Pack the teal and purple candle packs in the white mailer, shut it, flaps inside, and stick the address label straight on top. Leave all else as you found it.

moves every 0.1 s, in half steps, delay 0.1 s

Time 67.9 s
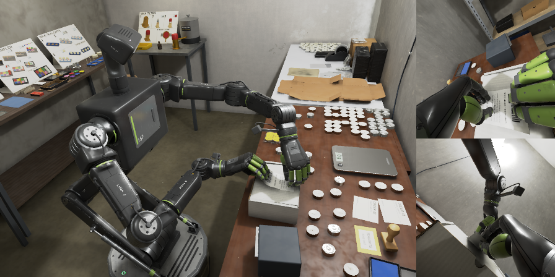C533 R538669445583550474552415503000t515541624i520553625m504551625r487547621l472549609e441670393 L557670438501600500478501598014t515468624i521439625m504439625r487438622l472436609e519630529

Rt500499500i500501500m500501500r500501500l500501500
Rt500497500i500503500m500503500r500504500l500504500 Li501498500
Rt500495500i500505500m500506500r500506500l500505500
Rt500489500i500510500m500512500r500513500l500513500
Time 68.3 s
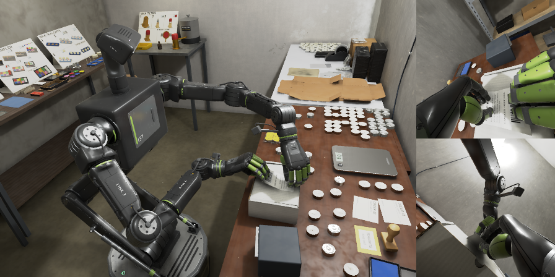C533 R537669445583550474552415503002t515538624i520556625m504554625r487551621l472552609e441670393 L557670438501600499478501598015t515468624i521439625m504439625r487438622l472436609e519630529

Rt500488500i500507500 Li500498501m500499501
Rt500490499r500509500
Rt499493499r500505500l500506500 Lt499500500
Rr500503500 Lm500498501
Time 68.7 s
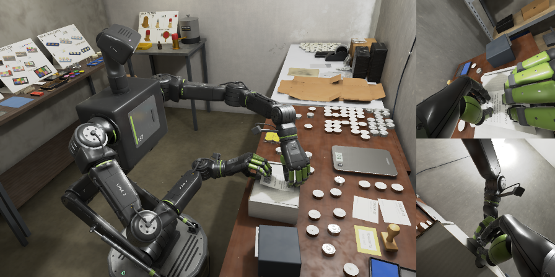C533 R538669445583550474552415503022t516526624i520563625m504564625r487563621l472564609e441670393 L557670438501600499478501598015t515469624i521439625m504439625r487438622l472436609e519630529

Rt499498500 Lt499499500
Ri501501500
Rt498500500
Rt498502500
Rt499502500
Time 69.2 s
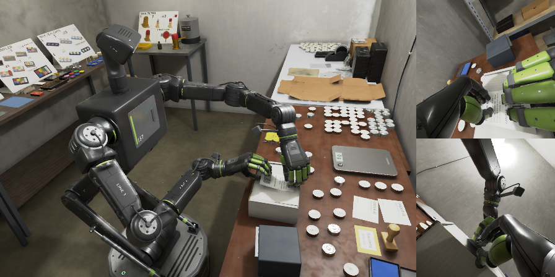C533 R538669445583550474552415503023t515525624i521564625m504564625r487564621l472566609e441670393 L557670438501600499478501598014t515468624i521439625m504439625r487438622l472436609e519630529

Rt499503501 Li499497501m500497501
hold
Rt499502501
Rt499502500 L499510503
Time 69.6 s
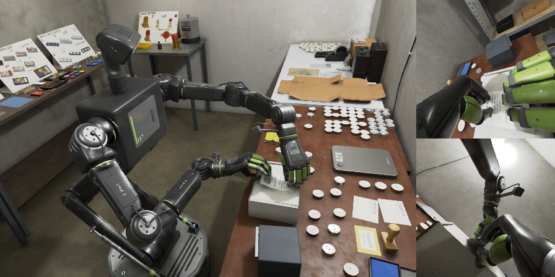C533 R537668445583550474552415503021t515528625i521564625m504564625r487564621l472566609e441670393 L557670438501600499478501598015t515468624i521439625m504438625r487438622l472436609e519630529

L499508503
R492500502 Li500497501
R484500503
R478498506
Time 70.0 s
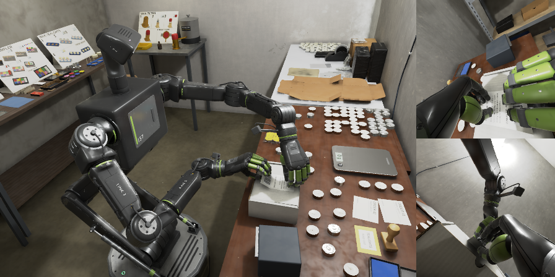C533 R537669445583550474552415502020t515529625i521564625m504564625r487564621l472566609e440671393 L557670438500600499478501598015t515468625i521439625m504438625r487438622l472436609e519630529

R476496509e496500497 Li501496501
R464492513501500502500t500501499e494502496
R454488515t501495499i500506500m500506500r500506500l500506500e489506496
R445482520t501481499i500518500m501516500r500518500l500516500e488508497 Lm499500501
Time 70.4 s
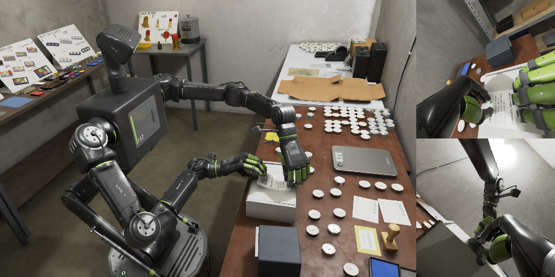C533 R531669446582550474553415502021t514528625i521564625m504564625r487564621l472567609e439671392 L556670438500600499478501598015t516468625i521439625m504437625r487438622l472436609e519630529

R442474517t501492499i500505500m500505500r500506500l500505500e490506498
R442462508t501483498i500512500m500512500r500512500l500512499 Lm500502500
R449458491t501481500i499518500m500519500r500517500l500517497 L501506502i499501499m501501499
R460458462t500475500i499527500m500528501r501527501l499526494 L499492503t498501500i499503499
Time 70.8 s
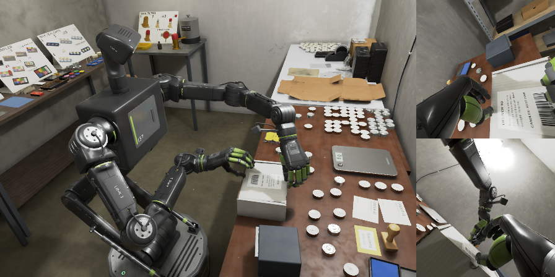C533 R519663449582550474553415502050t515512624i522577625m504577625r487578622l472580610e436672390 L556670439500600500478500598015t516467624i522435626m504438626r487438622l472436609e519630529

R467464436t500480499i500521499m500525499r501522500l500520493e459468442 L491476504e502482508
R471464425i500511499m500515499e450456433 L471474509
R469464426i500506499r500507499e442454435 L451486514t500501500
R471464425e437450437 L454502515t501500500
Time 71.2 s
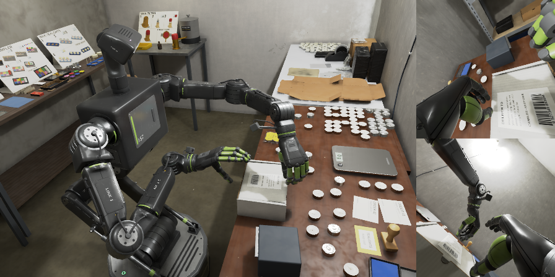C533 R512655435582551474553415502096t515489623i521603625m504605625r488603622l472604603e425663377 L553667440501600500478500598015t514468624i521438625m504438625r487438622l472436609e520628534

R473466424e432446442 L468512511t501500500
R474468424e426442447 L483522506
R474468428e423440455 L495524503
R479472441e433448468 L498516501
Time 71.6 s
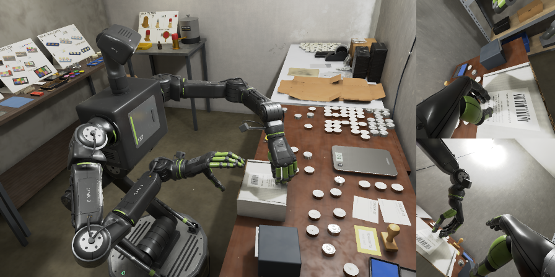C533 R506648418582551474553415502096t515488623i521606624m504606625r488607622l472604602e409651365 L547670441501600500478501598015t515468624i521439625m504438625r487438622l472436609e520630537

R484480457e448462480 L497510504
R493490477e473478491 L497494504
L492478506i501499500
L472474511
